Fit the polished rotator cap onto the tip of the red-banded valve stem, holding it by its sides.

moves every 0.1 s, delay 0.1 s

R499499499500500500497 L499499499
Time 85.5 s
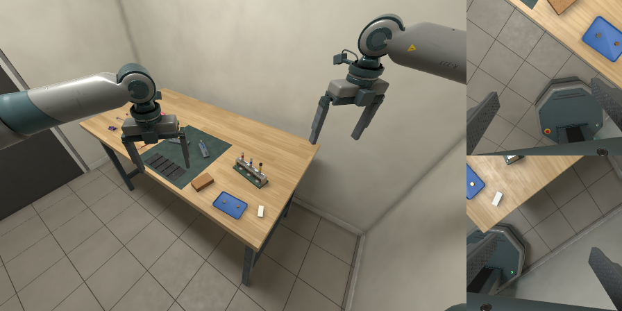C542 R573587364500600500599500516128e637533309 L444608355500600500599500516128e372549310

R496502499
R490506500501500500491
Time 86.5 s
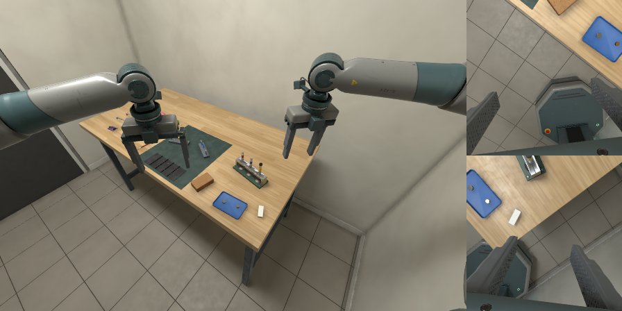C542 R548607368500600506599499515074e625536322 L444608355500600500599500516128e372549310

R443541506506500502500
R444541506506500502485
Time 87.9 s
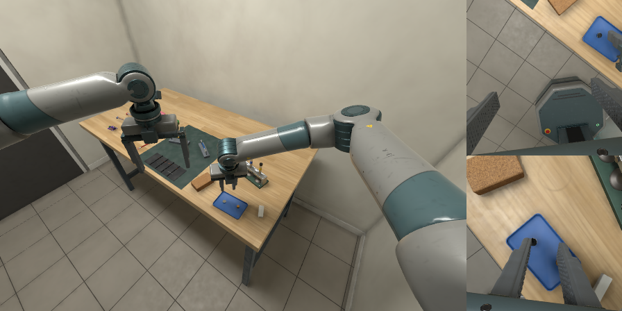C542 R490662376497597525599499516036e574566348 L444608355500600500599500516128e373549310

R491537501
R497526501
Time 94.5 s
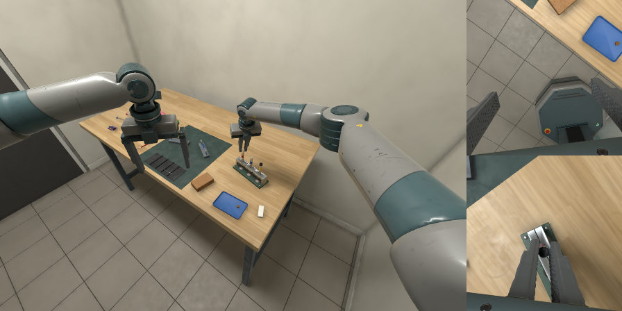C542 R509653430496597526599500516015e566566349 L444607355500600500599500516128e372549310

hold
hold
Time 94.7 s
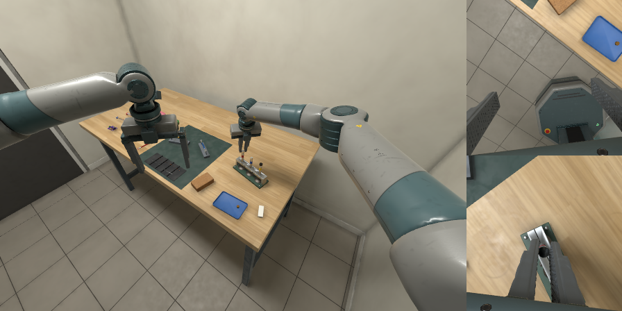C542 R509653430496597526599500516015e566567349 L444608355500600500599500516128e372549309

hold
R500500498
R500502498
R500503498
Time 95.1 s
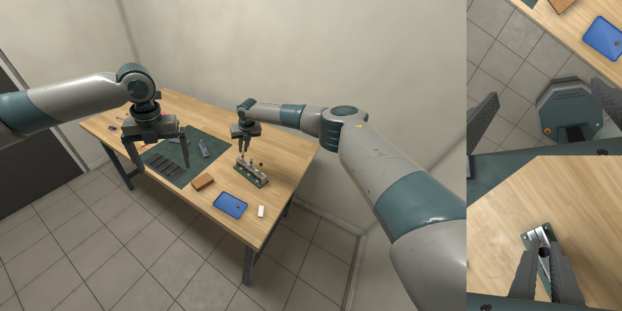C542 R509653430496597526599500516015e566567349 L444608355500600500599500516128e372549309

R500504498
hold
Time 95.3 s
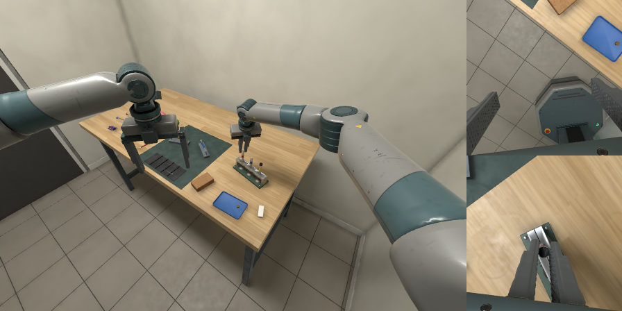C542 R509654430496597526599500516015e566567349 L444608355500600500599500516128e372549310

hold
hold
R500503498499500500521
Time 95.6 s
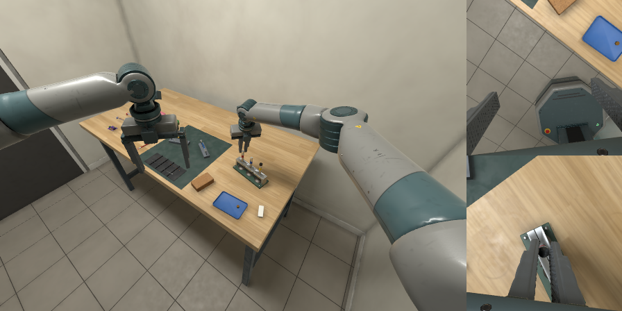C542 R509654430496596526599500516015e566567349 L444607355500600500599500516128e372549310

hold
hold
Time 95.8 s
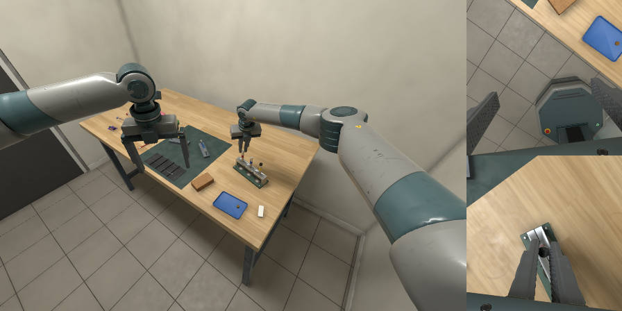C542 R509654430496597526599500516026e566567349 L444608355500600500599500516128e372549310

hold
R501496498
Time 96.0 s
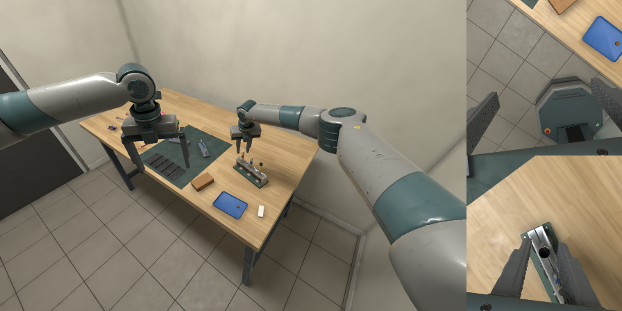C542 R509655429496597525599500516036e565568349 L444608355500600500599500516128e373549309

R501489498
R501480497
